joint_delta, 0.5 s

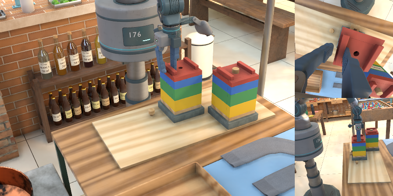R joints -6 43 112 0 25 -7, 532 53 219, 0 0 -100, -22 98 0, 30. Torso joints 373. Camera 1784 -288 879, -84 16 -52, 22 97 -5

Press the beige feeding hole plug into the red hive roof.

R509452513499536395500
